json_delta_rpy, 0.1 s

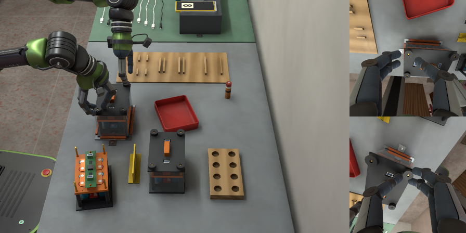R 575 -140 119, -1 0 -100, -77 -64 1, 14, tips 0 -19 144, 12 18 146, -12 7 145. L 627 -11 149, 0 2 -100, 14 -99 -2, 29, tips 0 24 146, 12 -22 146, -12 -23 146. Base. Camera 983 -1060 1004, -14 71 -69, 98 19 0

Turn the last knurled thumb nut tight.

{"right": {"position": {"x": -0.5, "y": -0.4, "z": -0.5}, "rotation": {"roll": -0.3, "pitch": 0.0, "yaw": 11.5}, "grip": 0.13, "thumb": {"thumb_x": 0.0, "thumb_y": 2.3, "thumb_z": 0.8}}}
